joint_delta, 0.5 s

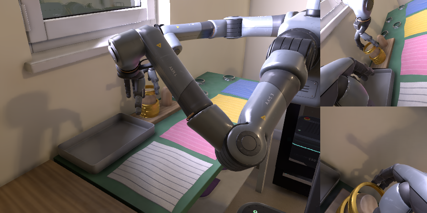R joints 84 19 -69 69 -132 79 -103, 613 125 926, 3 4 -100, 99 -13 2, 83, tips 16 -4 124, 28 95 125, 6 96 124, -14 43 56. L joints 1 56 29 119 92 -98 -30, 448 392 1005, 0 -1 -100, -60 80 -1, 96, tips 17 13 122, 29 -106 123, 6 -107 125, -18 -107 121. Torso joints 611. Base. Camera -34 967 1344, 52 -74 -43, -83 -56 -3

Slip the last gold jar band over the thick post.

R492495492497493491507485t500510502i501495501m499496501r500500500 B500500500
